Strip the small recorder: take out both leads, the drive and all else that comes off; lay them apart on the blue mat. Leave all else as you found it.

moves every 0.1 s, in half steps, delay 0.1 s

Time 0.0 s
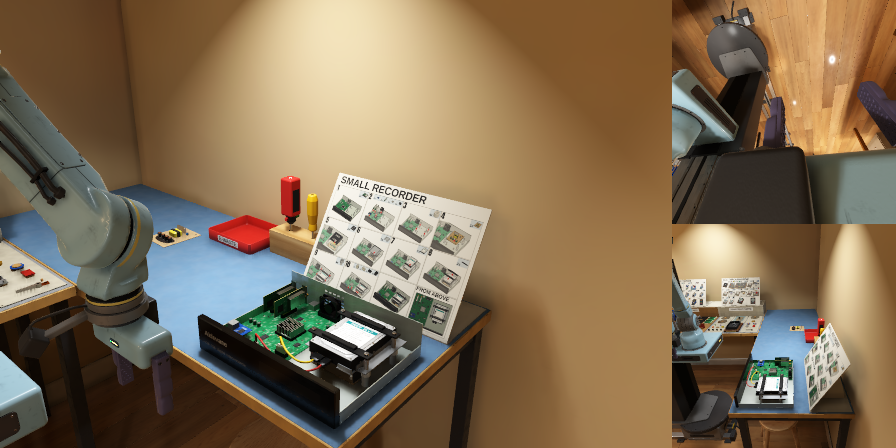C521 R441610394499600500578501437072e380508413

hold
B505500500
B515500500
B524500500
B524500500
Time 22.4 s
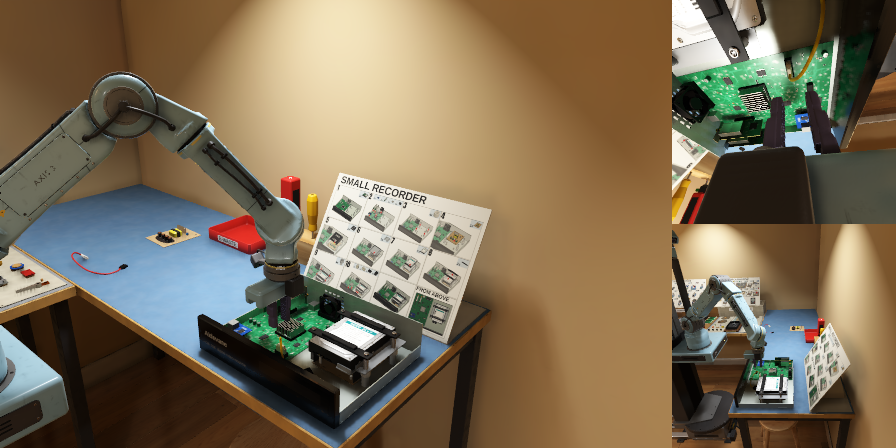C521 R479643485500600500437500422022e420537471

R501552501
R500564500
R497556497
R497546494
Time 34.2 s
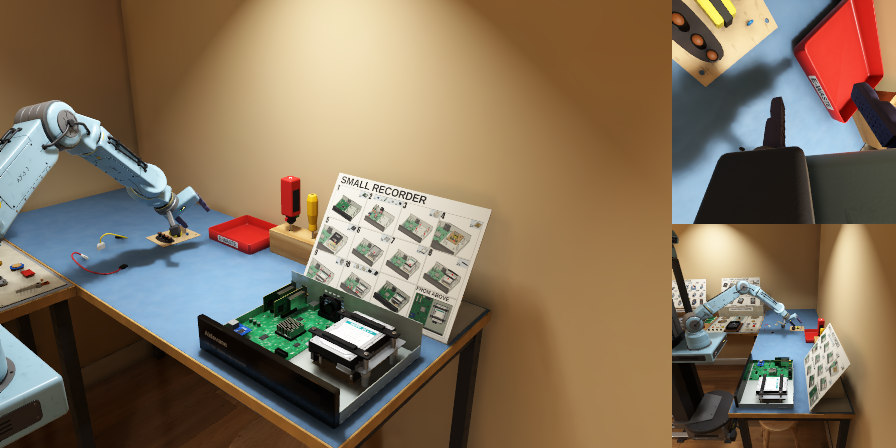C521 R402647617534575557570439538066e358559528

R589496497501464449500e515520507
R589494494499466448500e520520506
R592490488498468443500e518518504
R586488486494470442500e520518506
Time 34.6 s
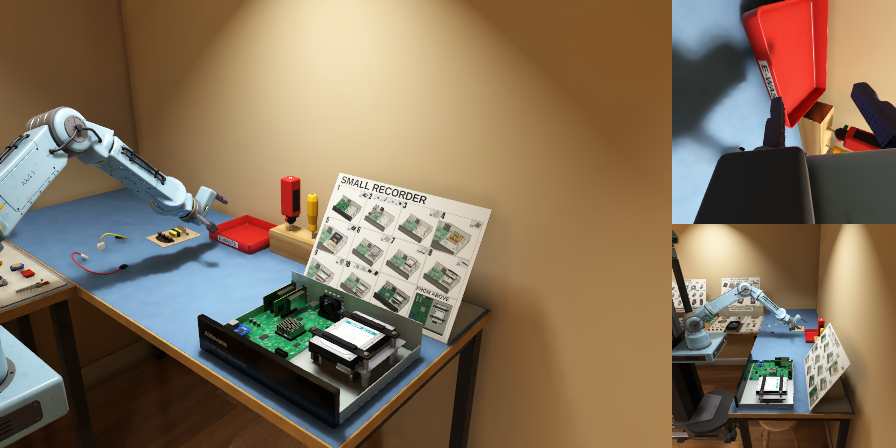C521 R419646616543562566534421551066e361562529

R578486485492472443500e518518504
R577484481491474445500e520518503
R572486480491478445500e520518503
R568482478488482445500e518518504
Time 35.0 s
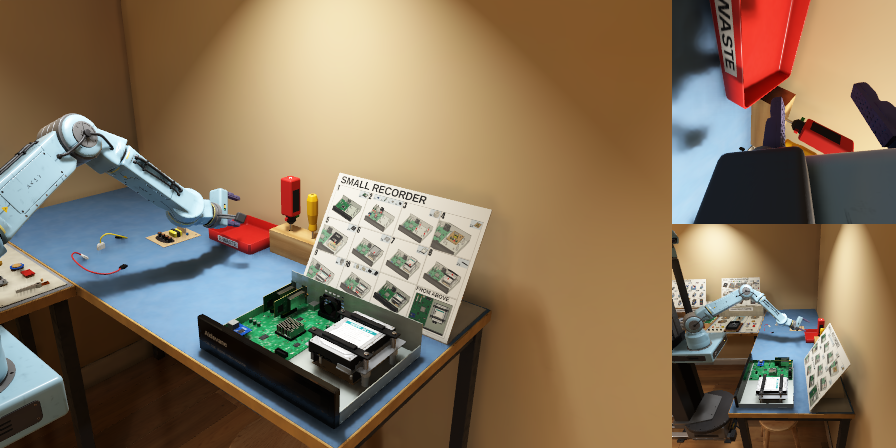C521 R436643612551546572489420559066e366566530

R565482475488484445500e520518503
R560484475488484448500e518518502
R555482474487486449500e518516502
R548482475486490452500e517512500
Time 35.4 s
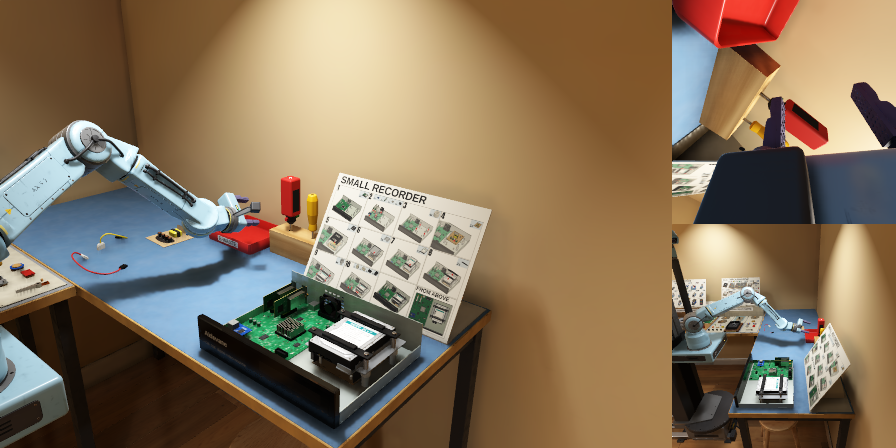C521 R451638607558529576448442562066e371571531

R546484475486492455500e517512500
R543484478486494457500e516514502
R537484478486494460500e513514502
R533486479488496464500e511512500
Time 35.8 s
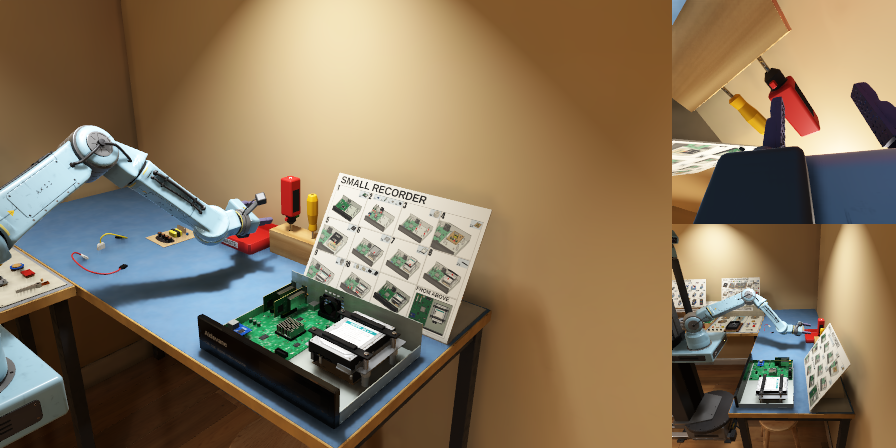C521 R460635601561518577429469563066e374573531

R529488481489496469500e513508499
R524488482490498470500e511508500
R520490483492498474500e508508500
R516492487492498480500e506506500
